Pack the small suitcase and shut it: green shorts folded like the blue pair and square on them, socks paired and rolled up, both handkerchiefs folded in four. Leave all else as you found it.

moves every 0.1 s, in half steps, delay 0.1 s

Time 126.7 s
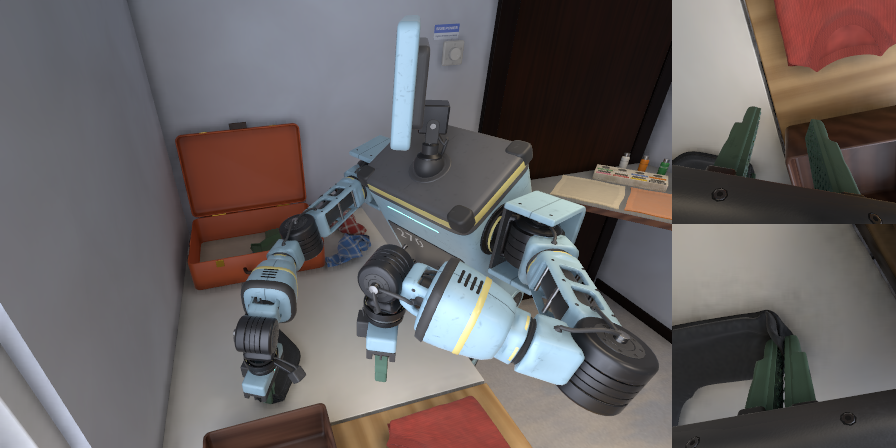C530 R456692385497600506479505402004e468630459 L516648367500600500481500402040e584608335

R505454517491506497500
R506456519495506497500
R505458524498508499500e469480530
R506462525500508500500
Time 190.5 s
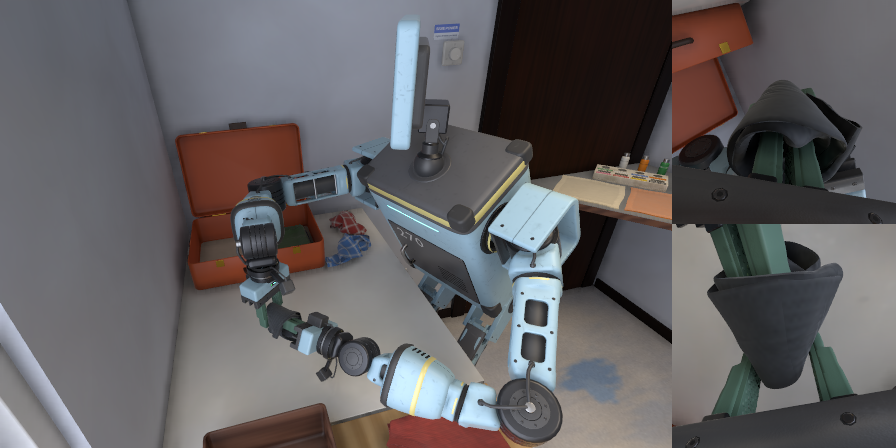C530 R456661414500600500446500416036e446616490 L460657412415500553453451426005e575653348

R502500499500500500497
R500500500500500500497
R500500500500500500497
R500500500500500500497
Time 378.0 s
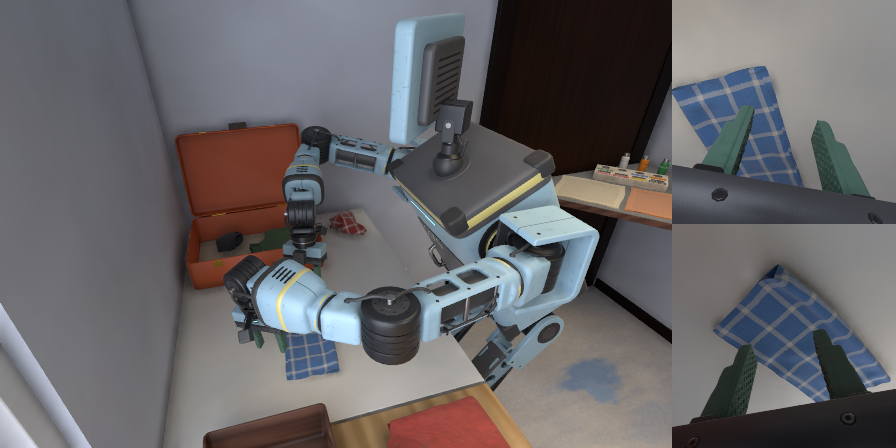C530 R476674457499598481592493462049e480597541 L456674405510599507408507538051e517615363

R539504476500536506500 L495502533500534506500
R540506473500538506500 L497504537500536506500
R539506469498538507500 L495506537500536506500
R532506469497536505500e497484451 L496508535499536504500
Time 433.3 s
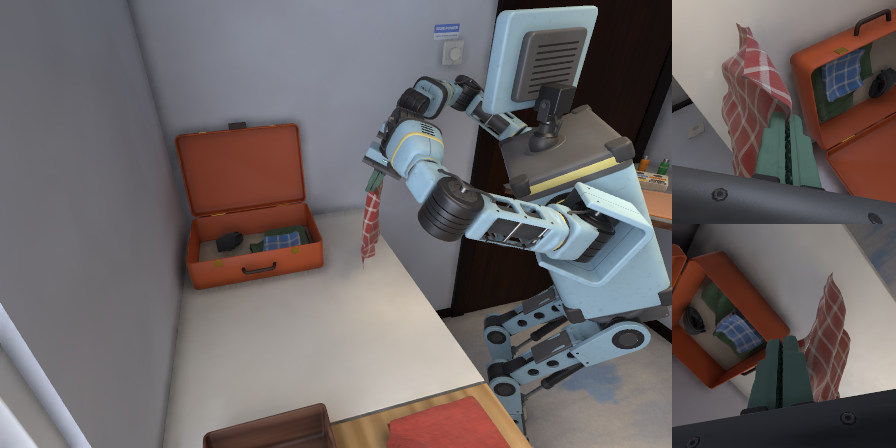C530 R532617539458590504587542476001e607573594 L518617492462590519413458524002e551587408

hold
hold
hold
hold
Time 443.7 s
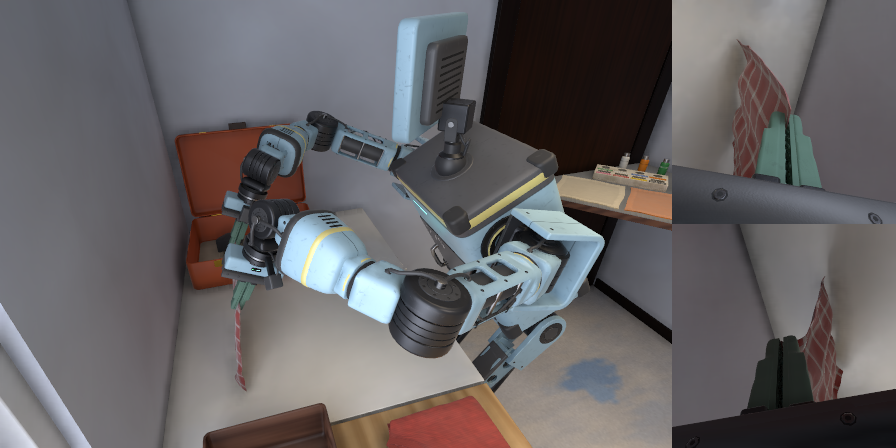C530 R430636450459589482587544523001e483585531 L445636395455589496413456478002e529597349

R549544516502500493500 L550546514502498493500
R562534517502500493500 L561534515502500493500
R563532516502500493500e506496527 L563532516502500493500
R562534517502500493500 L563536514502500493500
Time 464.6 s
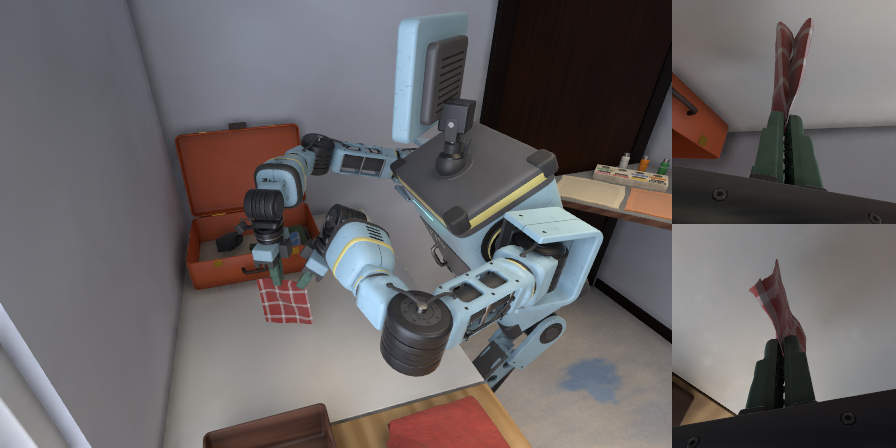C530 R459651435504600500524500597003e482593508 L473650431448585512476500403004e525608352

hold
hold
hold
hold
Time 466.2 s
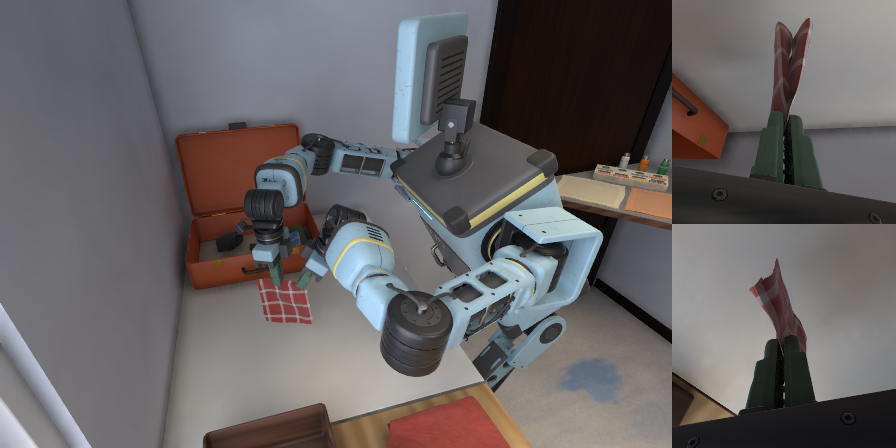C530 R459651435504600500523500597003e482593508 L473650431449585512476500403004e525609352

hold
L500500500500500500526
hold
hold
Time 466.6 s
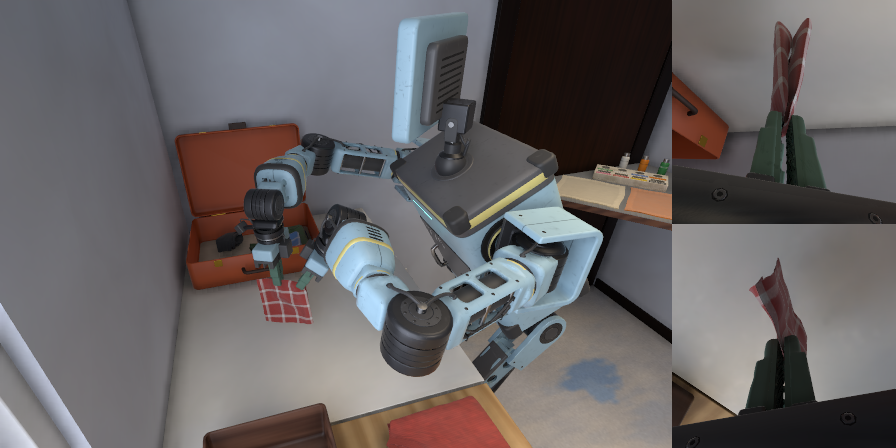C530 R459651435504600500523500597003e482593508 L473650431449585512476500403021e525609352

hold
hold
hold
L502498499
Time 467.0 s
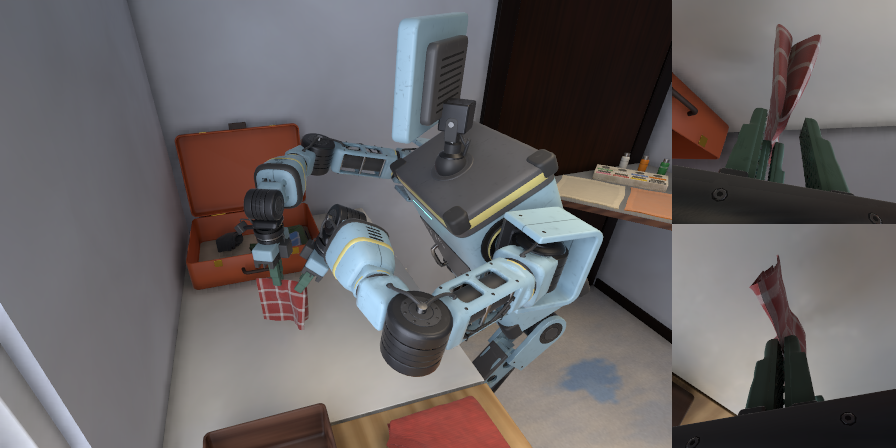C530 R459651435504600500523500597003e482593508 L473650431449585512476500403030e525609352

L508488500
L514478498
L520468496
L525460494
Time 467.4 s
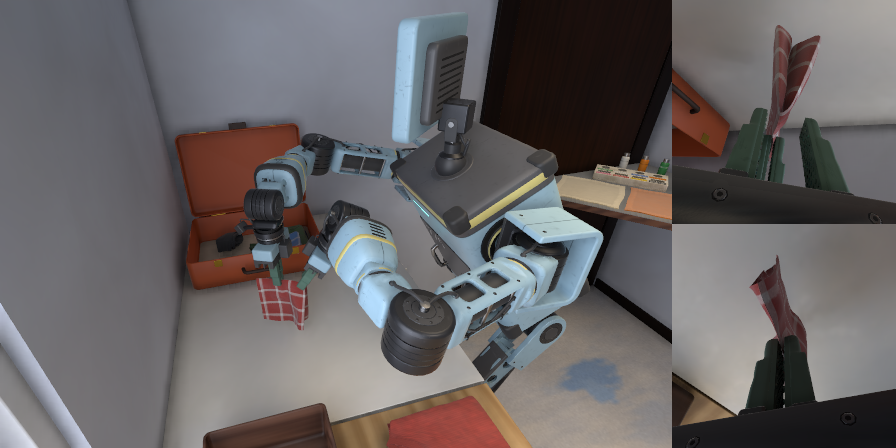C530 R459651435504600500523500597003e482593508 L476646431448585512476500403030e526606351

L527456494
L527456494
L522464495
L516476497
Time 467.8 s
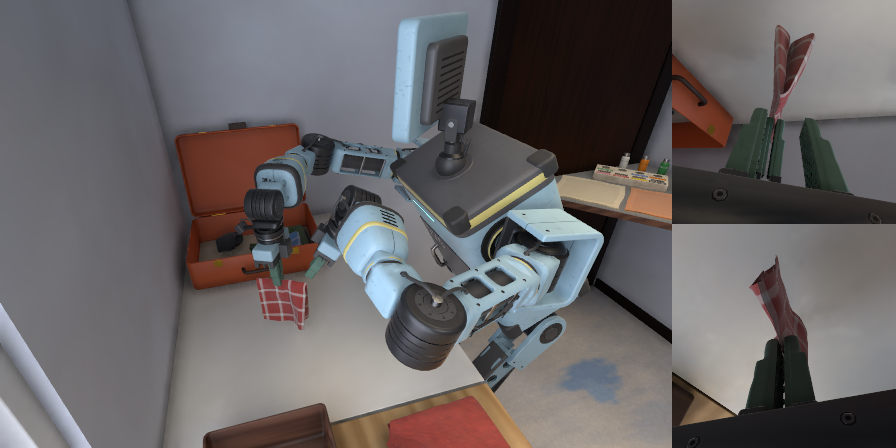C530 R459651435504600500523500597003e482593508 L481637429448585512477500403030e528602349

L508488498
hold
hold
hold
R495490510497506503500
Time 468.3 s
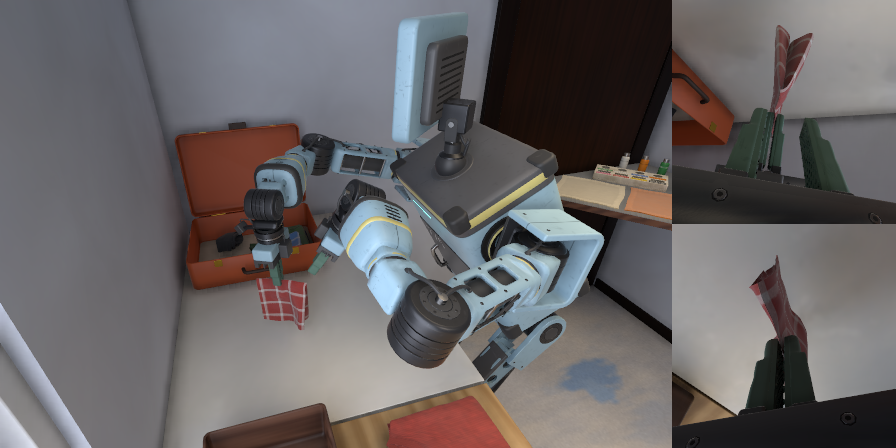C530 R459651435504600500523500597003e482593508 L482635429449585512477500403030e529601349

R487480521496514507500
R478470532495522510500
R474466537493526511500
R469464543493526512500
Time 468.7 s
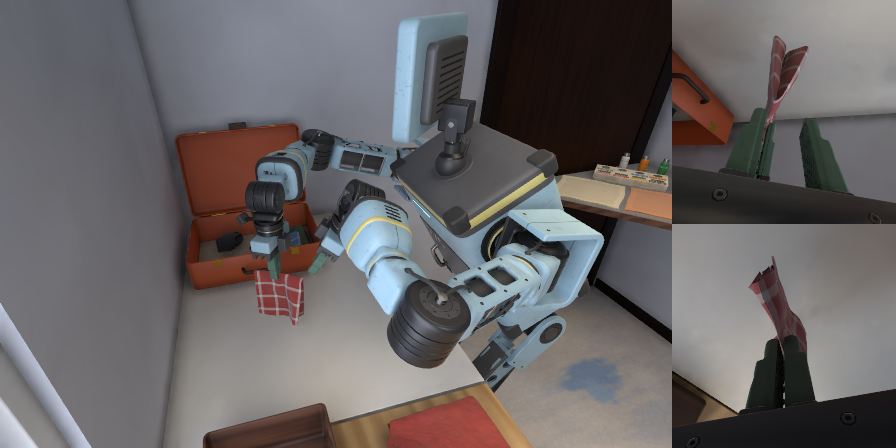C530 R455647440498600496535504594003e481590517 L482635429449585512476500403030e529601349

R467468543495526512500
R465470544493528512500e507476544
R463472545493528512500e509476543
R462474545493528512500
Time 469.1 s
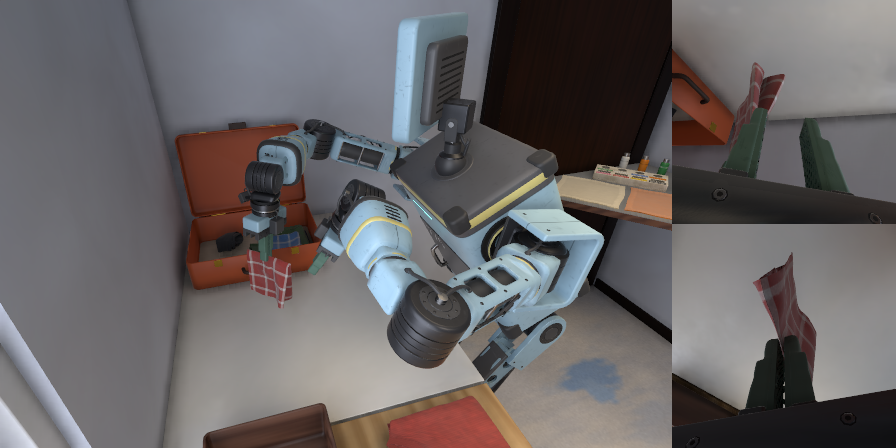C530 R448640449487599493552513584003e483585527 L482635429449585512476500403030e529601349

R458478546493528512500
R455484551493526512500
R453486552493526512500
R451490553491524511500e508496541
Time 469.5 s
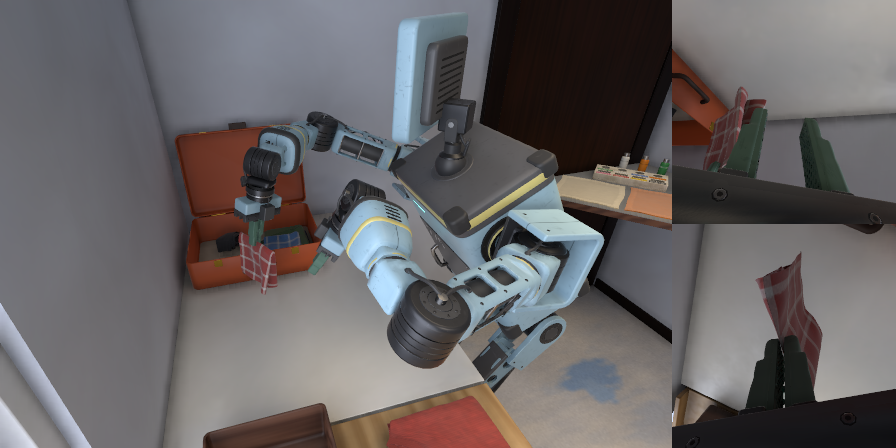C530 R439635460476597491566522571003e484584536 L482635429449585512476500403030e529601349

R447492554489522512500
R442492555489520512500
R441494554491518511500
R440494552491516511500
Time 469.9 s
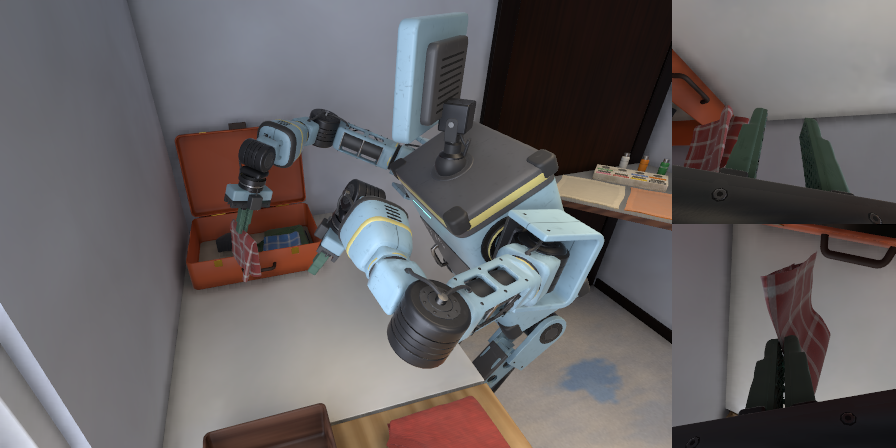C530 R427633471467594489575534558003e486585544 L482635429448585512476500403030e529601349

R440494552491516511500
R438494550491518511500e508506525
R438494550489518512500
R440494550489518512500
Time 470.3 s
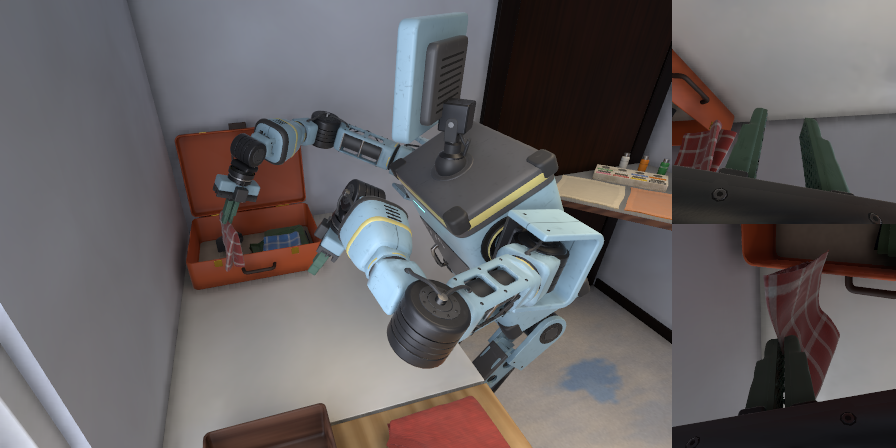C530 R414632482458590487578543545003e487588550 L482635429449585512476500403030e529601349

R437496553490520514500
R438498550490518514500
R440500550490514514500
R441504547491510513500e501512510
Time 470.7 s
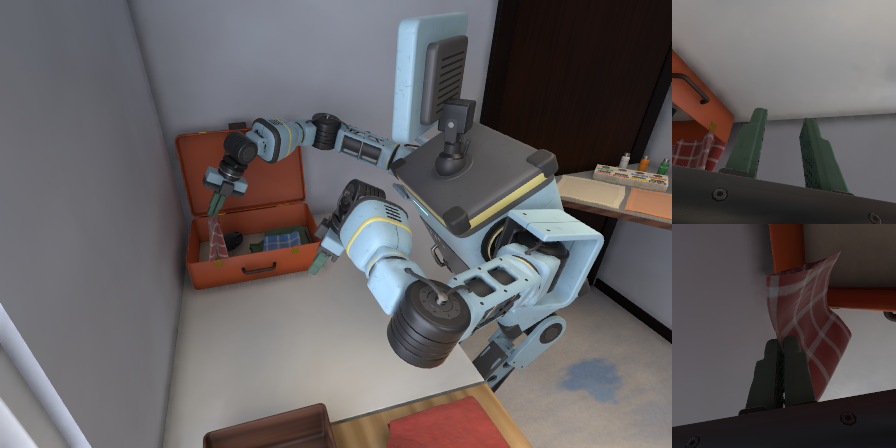C530 R401632493448584486578554531003e487591553 L482635429449585512476500403030e529601349

R439512548493508512500 Le501494502
R441518547491506513500
R446526544491506513500
R456530534493506511500
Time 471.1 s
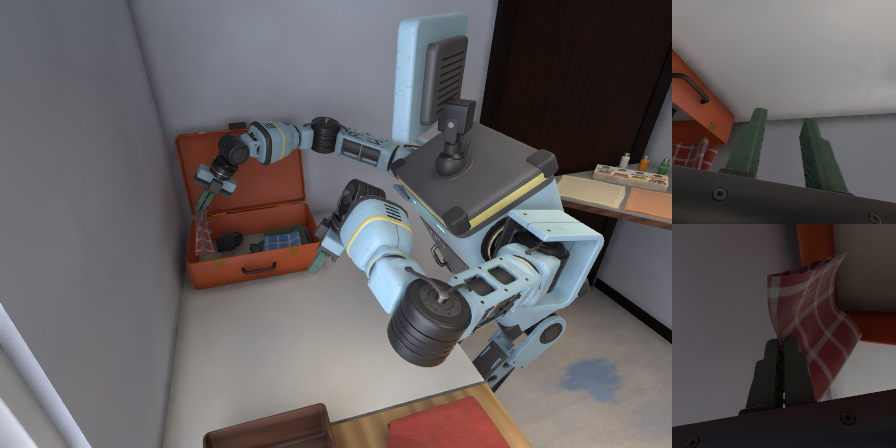C530 R388635504439578484575563523003e486596554 L482635429448585512477500403030e529600349

R470522519494504508500
R486512508497502505500
hold
R500500500
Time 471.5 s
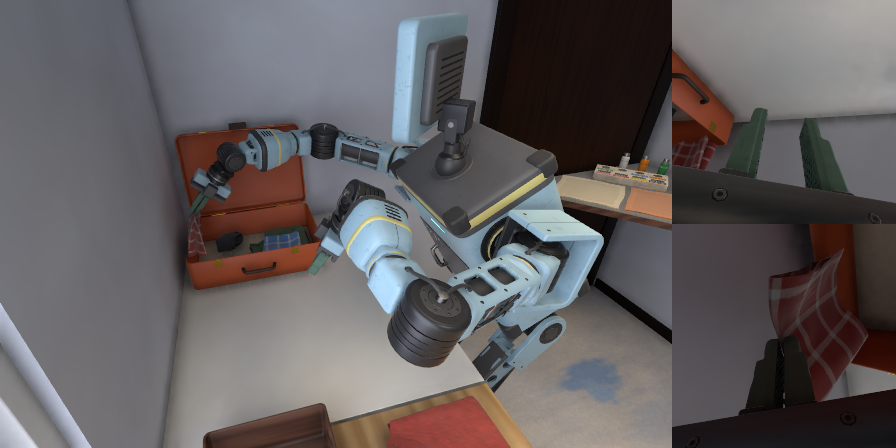C530 R383639507435574483572567519003e486599555 L482635429449585512476500403030e529600349

hold
hold
hold
hold
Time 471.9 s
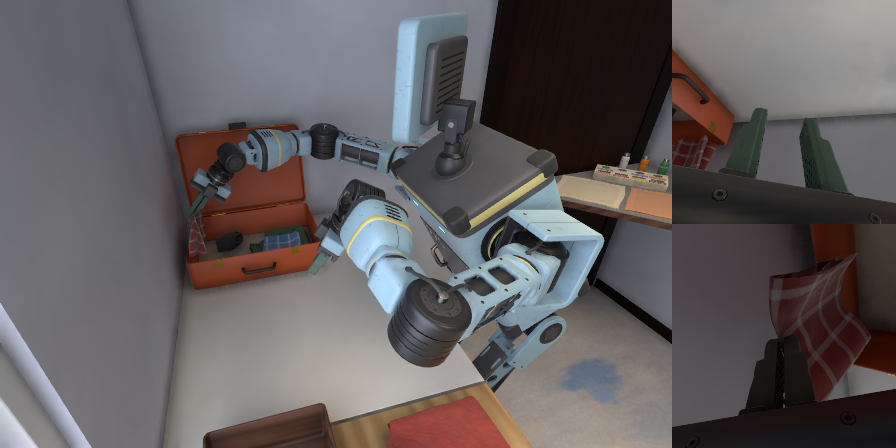C530 R383639507435574483572567519003e486599555 L482635429449585512476500403030e529600349

hold
hold
hold
hold
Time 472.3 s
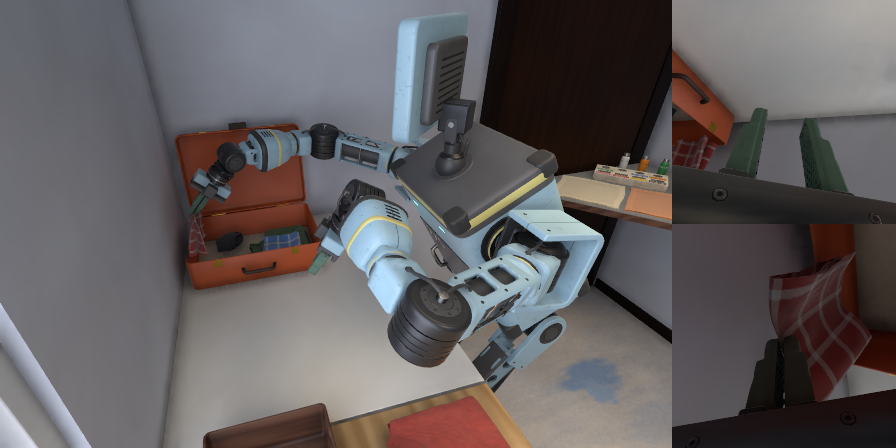C530 R383639507435574483572567519003e486599555 L482635429449585512476500403030e529600349

hold
hold
hold
hold
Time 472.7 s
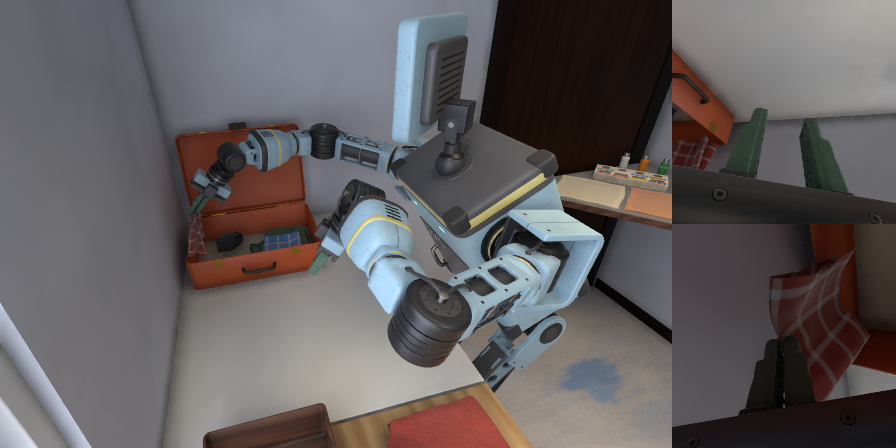C530 R383639507435574483572567519003e486599555 L482635429449585512476500403030e529600349

hold
hold
hold
hold
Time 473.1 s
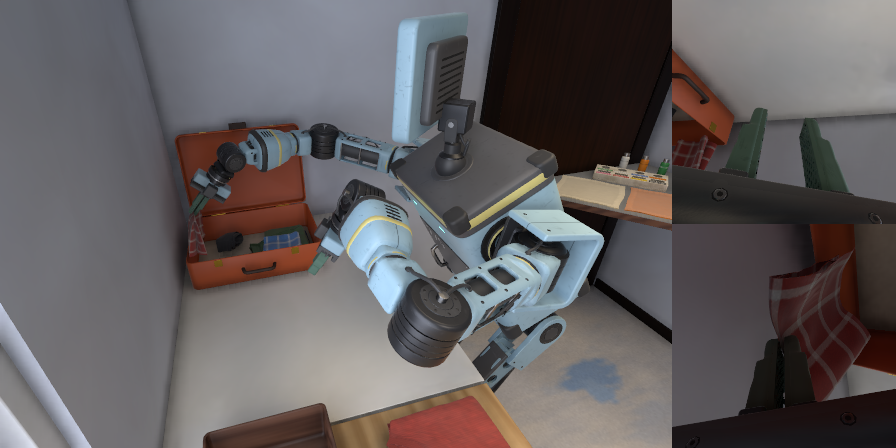C530 R383639507435574483572567519003e486599555 L482635429449585512476500403030e529600349

hold
hold
hold
R498512501499500502500
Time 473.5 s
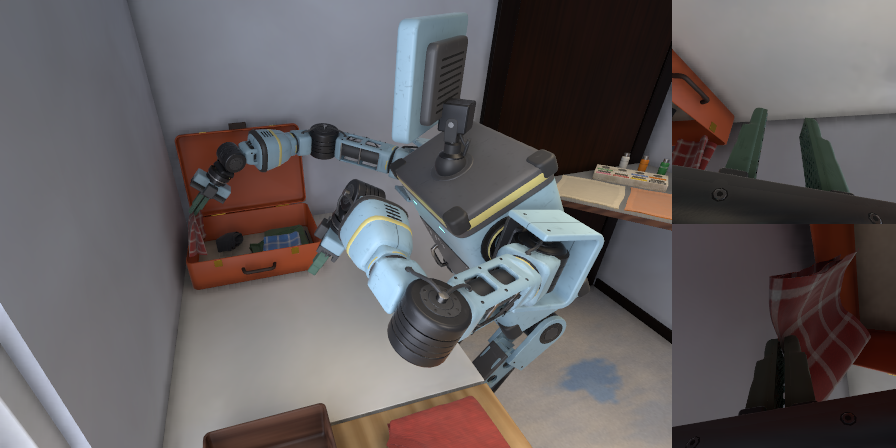C530 R383639507435574483572567519003e486599555 L482635429449585512476500403030e529600349

R498528501499500504500
R496542501498500507500
R494548500498502507500
R491552499498500507500
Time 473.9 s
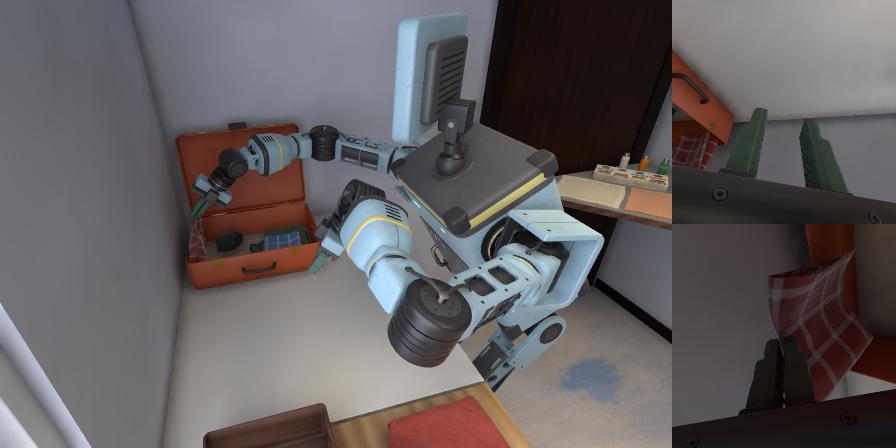C530 R382645508433572483570570518003e486603556 L482635429449585512476500403030e529600349

R489552497500500506500e497522497
R487552498499500504500e492516488
R486550496499500504500e492520486
R493548498
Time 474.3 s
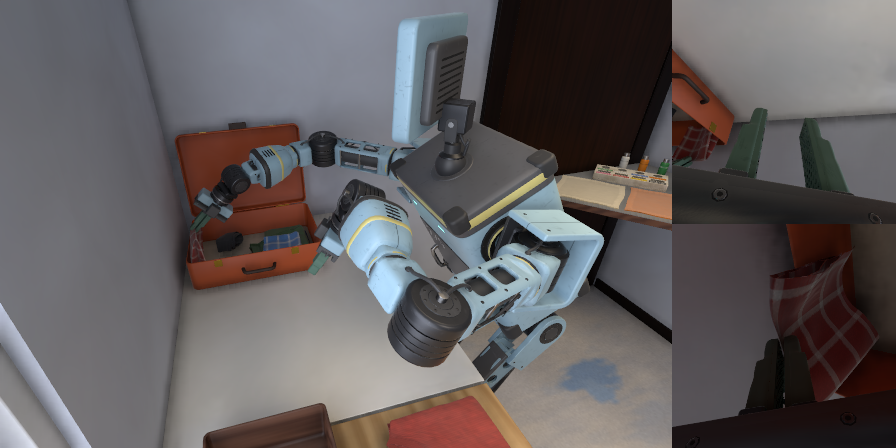C530 R380656507430569482567572518003e484607554 L482635429448585512477500403030e529600349

R505546503499500502500
R525528507500500500500
R541518512501500496500
R550512514501500491500
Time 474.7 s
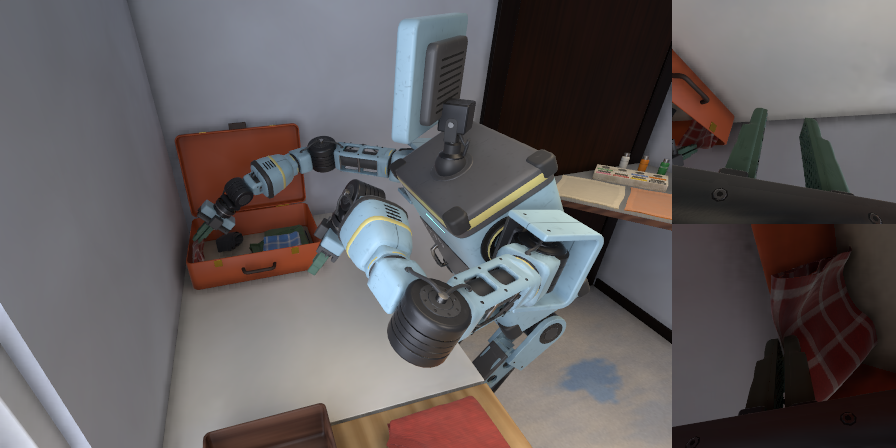C530 R383665508430569482566573518003e486610559 L482635429449585512476500403030e529600349

R550514514503500489500
R541512511503500491500
R530510508502500493500 L500500500
R516506504
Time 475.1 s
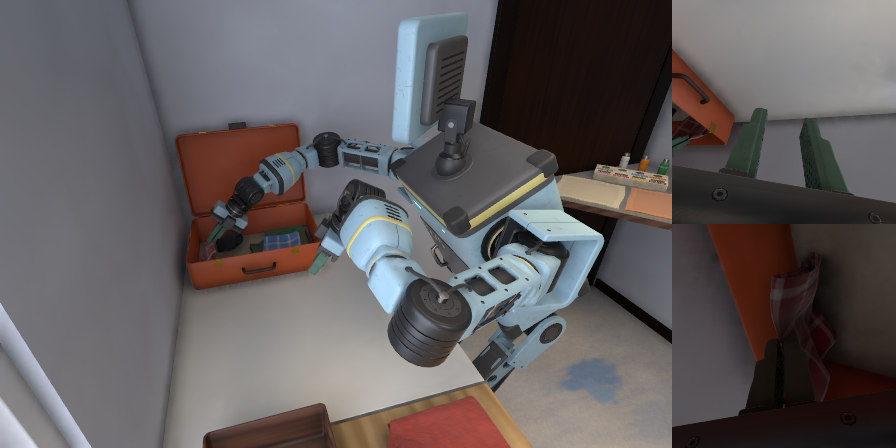C530 R392667510434573483571568519003e489609565 L482635429449585512476500403030e529600349

hold
hold
hold
hold
hold
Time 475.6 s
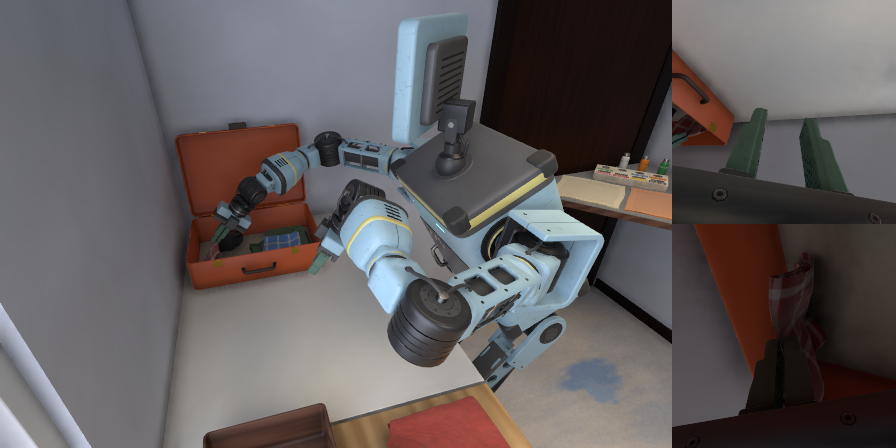C530 R394668510435574483572567519003e489609565 L482635429449585512477500403030e529600349

R513506502501500496500e501492502
R525510507502500493500
R535514510503500491500
R541522511502500487500
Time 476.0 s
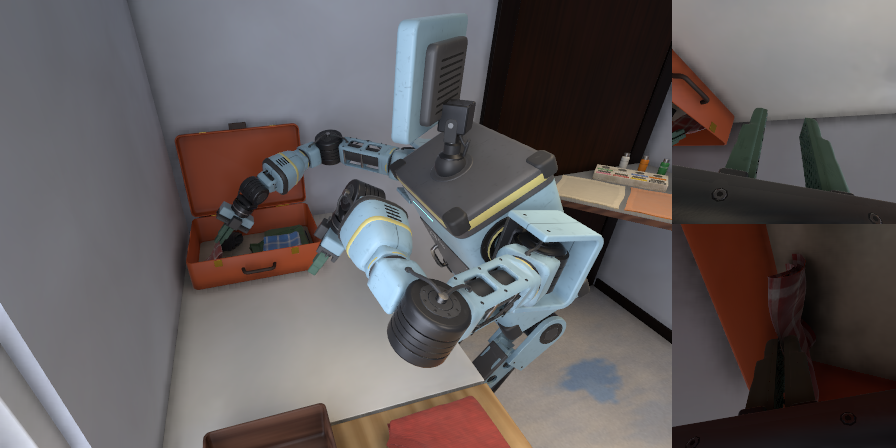C530 R398670512439577484575563520003e491608567 L482635429449585512476500403030e529600349

R541528511504500484500
R541532511504500484500
R538534509504500486500
R535538510504500484500
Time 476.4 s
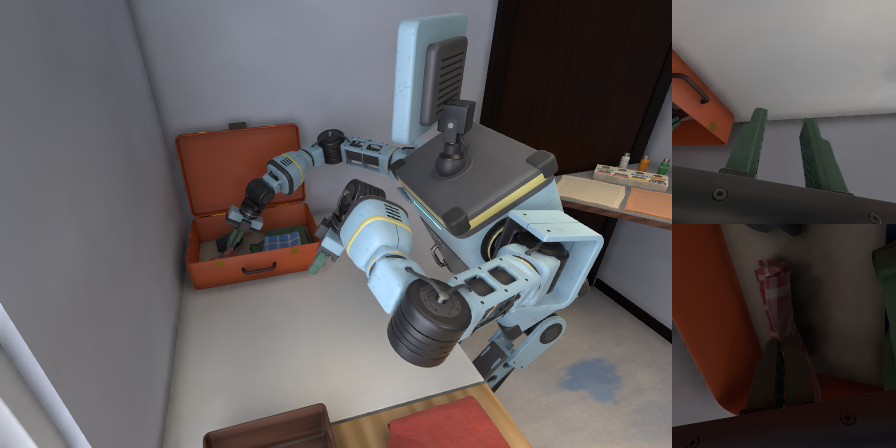C530 R407676514447584486581555521003e493609570 L482635429449585512476500403030e529600349

R530540508504500484500
R525542505504500486500
R518536503503500489500e496502493
R511526503501500491500
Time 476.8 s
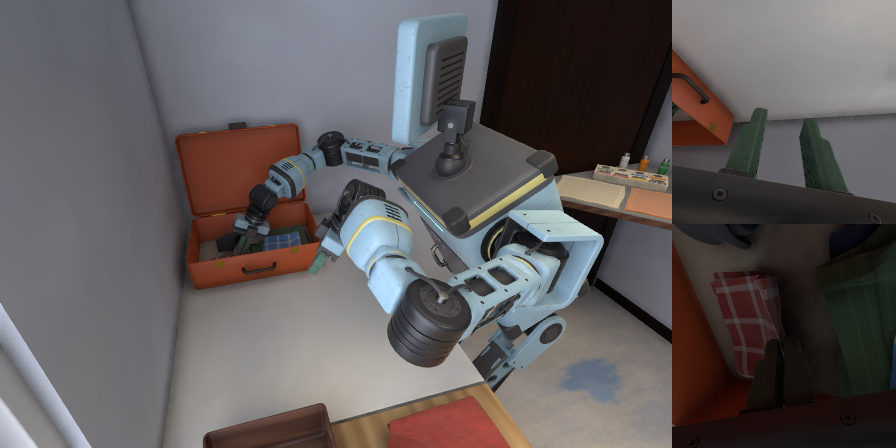C530 R413685515456589489586545522003e492611569 L482635429449585512476500403030e529600349

R502512501
hold
R500500500
hold
R501500502501500502500
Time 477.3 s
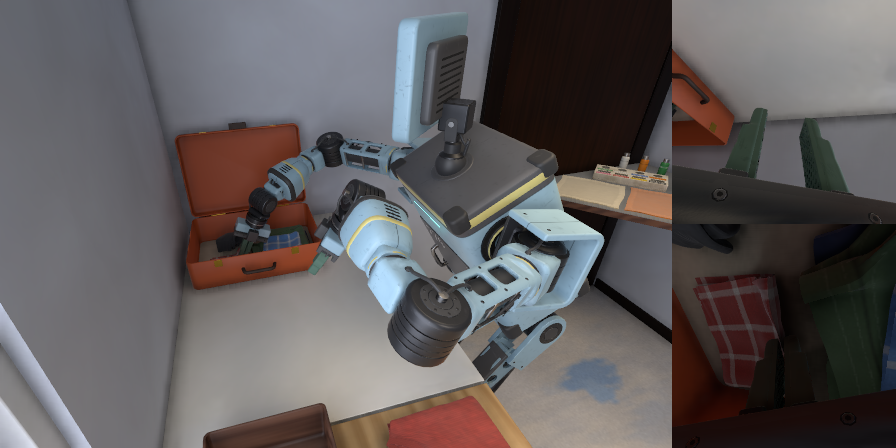C530 R413686515458590489587544523003e492611569 L482635429449585512476500403030e529600349

R505508503498500507500
R509516503498500513500
R507514502
R502506499499500504500
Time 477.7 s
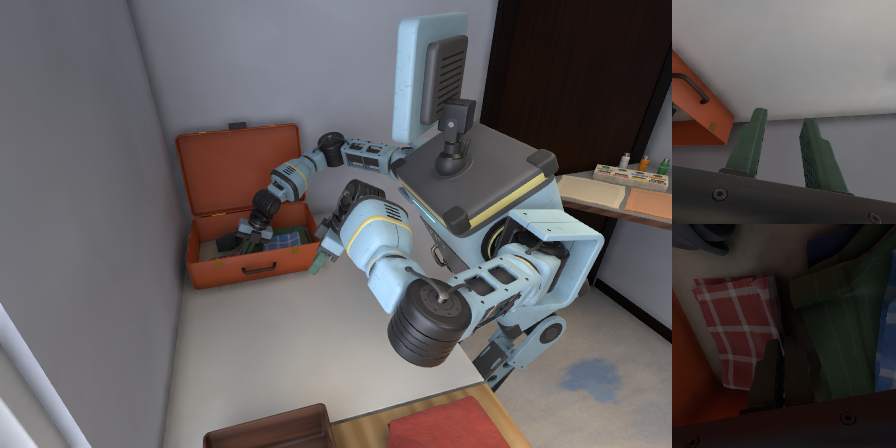C530 R415689516452587488584549522003e494612571 L482635429449585512476500403030e529600349

hold
hold
R502500499500500500516
hold
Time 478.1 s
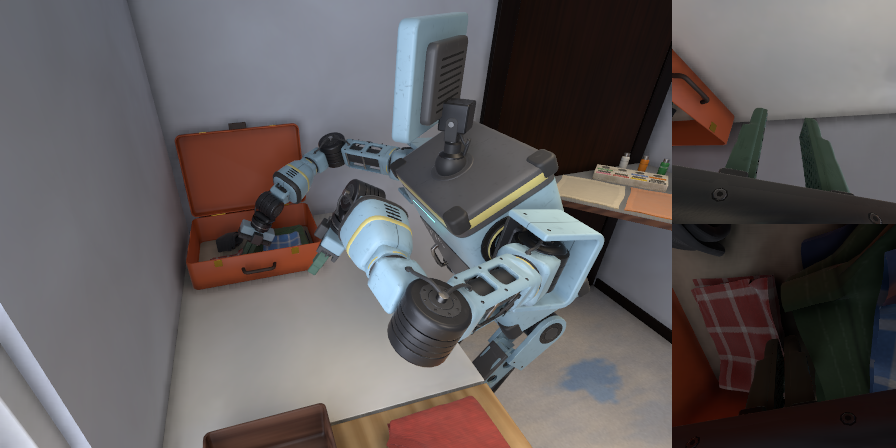C530 R414689516451587488584550522003e494613572 L482635429449585512476500403030e529600349

R500500500
hold
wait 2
R502498501
R509492503
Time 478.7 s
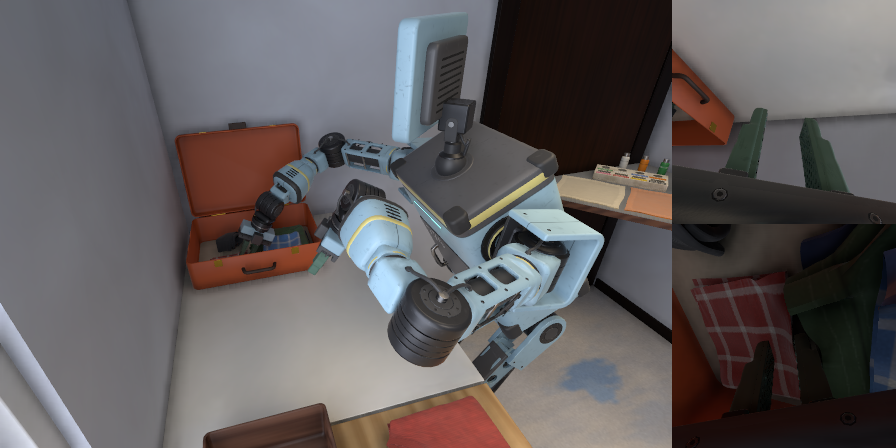C530 R415689516451587488584550522019e494613572 L482635429449585512476500403030e529600349

R518484505
R518470505
R514458504499500498500
R507454504499498490500
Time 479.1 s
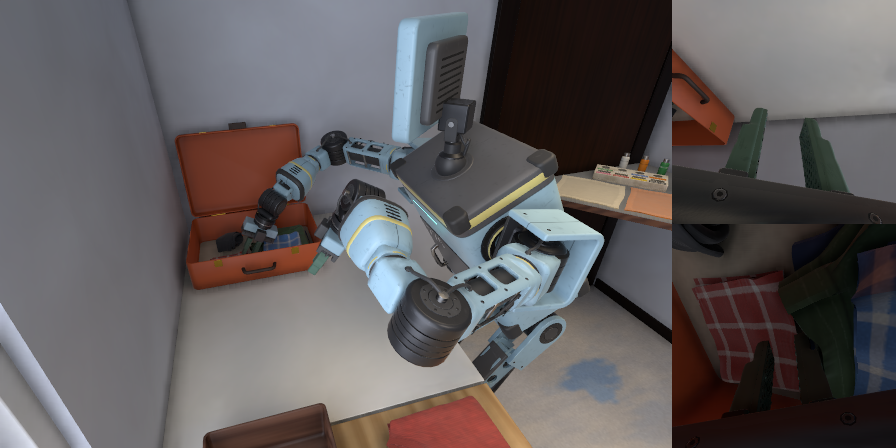C530 R418684517451587488584550522019e497610575 L482635429449585512476500403030e529600349

R504454505499498482500
R501452504498498480500
R499452504499498482500e493476490
R498452507500498485500e495478489
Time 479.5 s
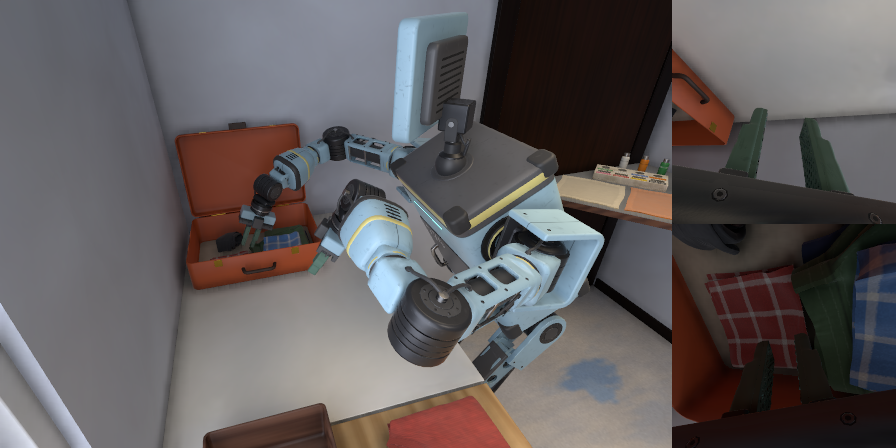C530 R418674518462592486589540523019e496606574 L482635429449585512476500403030e529600349

R495452506500498487500e495482489
R495462506499498490500e495482489
R495474504500498492500e495488491
R497486503
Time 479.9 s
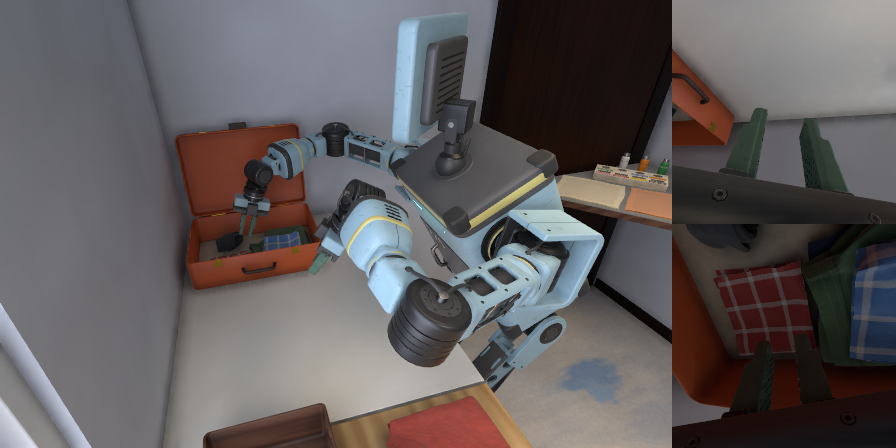C530 R418665519471595486592532524019e495603572 L482635429449585512477500403030e529600349

R500496500499500498500
hold
hold
R511502509501502498540
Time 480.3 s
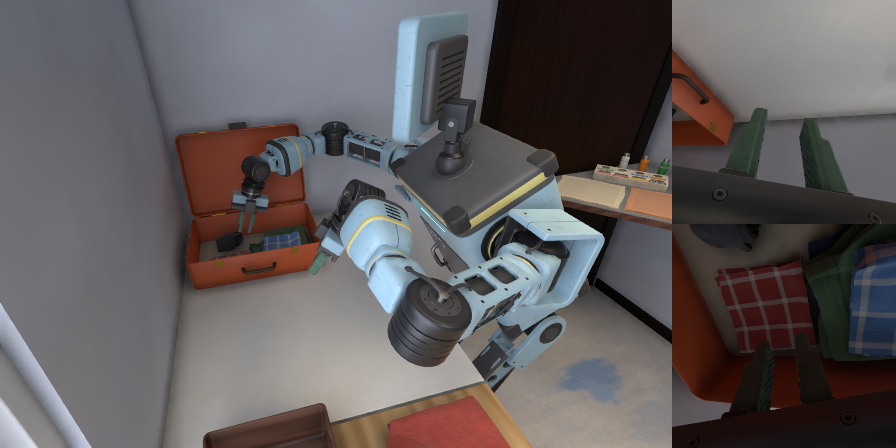C530 R417664519472595485592531524019e495603572 L482635429449585512476500403030e529600349

R524506518503502495500
R535508527504502493500
R543510531505504490500
R547512532507504488500
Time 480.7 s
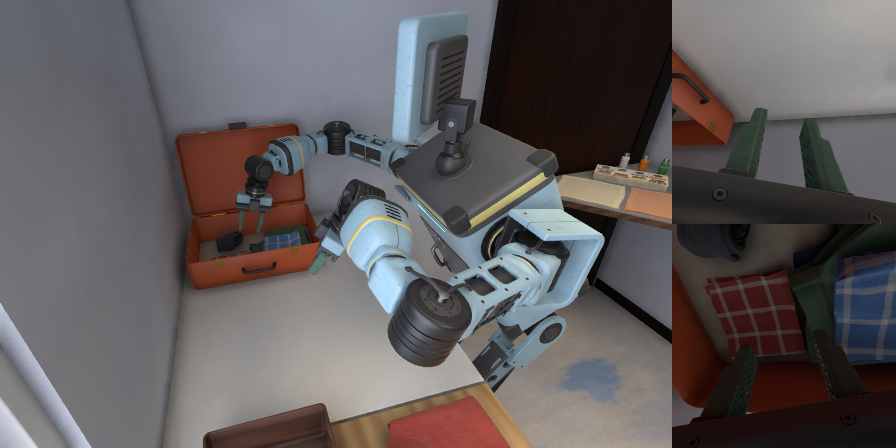C530 R423665524476596488594527523059e499603577 L482635429449585512476500403030e529600349

R547516532506504486500
R547516530507502488500
R548518527505502488500e521500521
R547520525505502490500
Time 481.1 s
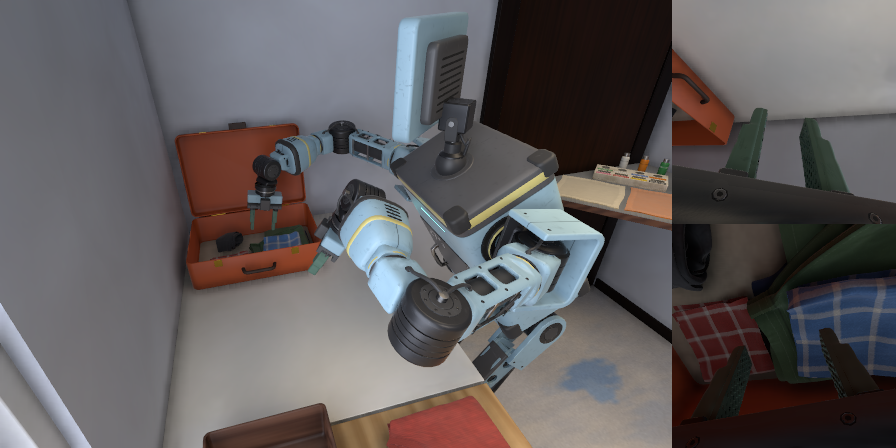C530 R433668530484599493596517522059e503604582 L482635429449585512476500403030e529600349

R546524526507500489500
R534534523507500489500
R522542518505500490500
R510548514
